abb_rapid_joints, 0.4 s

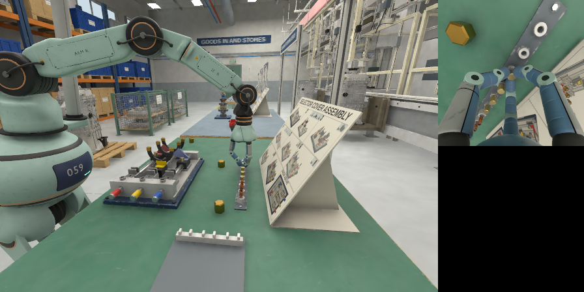R joints -15 64 56 -2 54 16, 630 173 829, 0 0 -100, 100 0 0, 7, tips 0 -11 146, 11 6 146, -10 6 146. Torso joints 305. Base. Camera 646 -556 1120, -14 95 -29, 99 14 -2
MoveAbsJ [-15.0,63.6,56.5,-2.0,54.2,16.0], vmax, fine, tool0;
g_MoveTo 7.2;
Set_thumb [0.0,-10.9,145.8];
Set_index [10.6,5.7,146.2];
Set_middle [-10.4,5.5,146.5];
Set_torso [304.8];
Set_base [0.0,0.0,0.0];

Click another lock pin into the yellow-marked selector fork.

MoveAbsJ [-15.0,61.4,57.0,-2.0,55.9,16.0], vmax, fine, tool0;
g_MoveTo 19.9;
Set_thumb [0.0,10.9,131.7];
Set_index [-18.9,-10.9,122.9];
Set_middle [19.0,-11.0,122.2];
Set_base [0.0,0.1,0.0];
